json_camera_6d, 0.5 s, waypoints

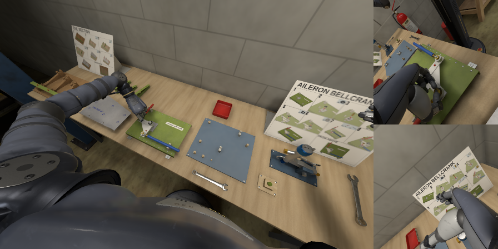R 486 -32 329, -49 -38 78, 87 -16 47, 96, tips 15 -12 123, 21 106 124, 4 106 125, -13 107 122, -28 104 102. L -265 -34 710, 0 56 83, -67 -62 42, 3, tips 18 -34 106, 19 -57 107, 6 -45 63, -10 -43 56, -22 -42 51. Base. Head 17 56. Camera 613, 0 -56 -83
{"right": {"position": [0.486, -0.032, 0.329], "rotation": [0.050, -0.910, -0.412, 0.869, -0.164, 0.466], "gripper": 0.096, "thumb": [0.015, -0.012, 0.123], "index": [0.021, 0.106, 0.124], "middle": [0.004, 0.106, 0.125], "ring": [-0.013, 0.107, 0.122], "little": [-0.028, 0.104, 0.102]}, "left": {"position": [-0.265, -0.034, 0.710], "rotation": [-0.743, 0.557, -0.370, -0.669, -0.616, 0.415], "gripper": 0.003, "thumb": [0.018, -0.034, 0.106], "index": [0.019, -0.057, 0.107], "middle": [0.006, -0.045, 0.063], "ring": [-0.010, -0.043, 0.056], "little": [-0.022, -0.042, 0.051]}, "base": [0.000, 0.000, 0.000], "head": [0.293, 0.972]}

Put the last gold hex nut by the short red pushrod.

{"right": {"position": [0.486, -0.032, 0.329], "rotation": [0.049, -0.910, -0.412, 0.869, -0.164, 0.467], "gripper": 0.096, "thumb": [0.015, -0.012, 0.123], "index": [0.021, 0.106, 0.124], "middle": [0.004, 0.106, 0.125], "ring": [-0.013, 0.107, 0.122], "little": [-0.028, 0.104, 0.102]}, "left": {"position": [-0.265, -0.032, 0.710], "rotation": [-0.998, 0.053, -0.035, -0.063, -0.826, 0.560], "gripper": 0.000, "thumb": [0.018, -0.034, 0.106], "index": [0.019, -0.056, 0.107], "middle": [0.006, -0.045, 0.063], "ring": [-0.011, -0.043, 0.056], "little": [-0.022, -0.042, 0.051]}, "base": [0.000, 0.000, 0.000], "head": [0.294, 0.972]}
